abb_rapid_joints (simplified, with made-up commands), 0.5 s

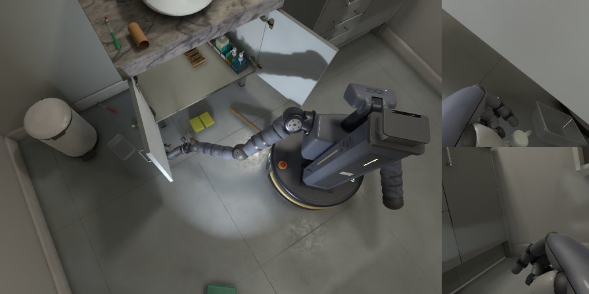R joints -56 23 25 140 31 -3 52, 357 -313 284, 74 49 -45, 67 -57 47, 22, tips 14 22 124, 15 73 125, 6 44 74, -10 40 66, -21 39 59. L joints -38 37 58 42 137 30 9, -101 925 126, 26 90 -34, 96 -28 0, 23, tips 15 -20 125, 15 -73 125, 6 -43 74, -10 -41 66, -22 -40 60. Torso joints 22. Base. Camera -523 470 1621, 33 6 -94, 22 -98 1
T_ROB_R: MoveAbsJ [-55.7,23.3,24.9,139.6,31.3,-2.6,51.6], v10, fine, tool0;
T_ROB_R: g_MoveTo 21.5;
T_ROB_R: Set_thumb [14.5,21.7,124.3];
T_ROB_R: Set_index [15.2,72.8,125.4];
T_ROB_R: Set_middle [6.0,43.6,74.2];
T_ROB_R: Set_ring [-9.7,40.3,65.9];
T_ROB_R: Set_little [-21.0,39.4,59.3];
T_ROB_L: MoveAbsJ [-37.7,37.1,57.9,42.3,137.3,30.2,9.5], v10, fine, tool0;
T_ROB_L: g_MoveTo 23.3;
T_ROB_L: Set_thumb [15.0,-20.1,124.6];
T_ROB_L: Set_index [14.9,-73.5,125.0];
T_ROB_L: Set_middle [6.2,-43.3,74.3];
T_ROB_L: Set_ring [-9.8,-40.5,66.3];
T_ROB_L: Set_little [-21.6,-39.5,59.9];
Set_torso [22.0];
Set_base [0.0,0.0,0.0];

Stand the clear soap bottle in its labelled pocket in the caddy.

T_ROB_R: g_MoveTo 21.4;
T_ROB_R: Set_thumb [14.6,21.5,124.4];
T_ROB_R: Set_index [15.1,72.4,125.4];
T_ROB_R: Set_middle [5.9,43.1,73.8];
T_ROB_R: Set_ring [-9.7,40.3,65.5];
T_ROB_R: Set_little [-20.8,39.4,59.3];
T_ROB_L: MoveAbsJ [-37.8,37.1,57.9,42.4,137.4,30.3,9.3], v10, fine, tool0;
T_ROB_L: g_MoveTo 9.3;
T_ROB_L: Set_thumb [15.2,-31.3,124.6];
T_ROB_L: Set_index [15.0,-66.5,125.1];
T_ROB_L: Set_middle [6.1,-43.2,73.6];
T_ROB_L: Set_little [-21.4,-39.5,60.0];
Set_base [0.1,0.0,0.0];
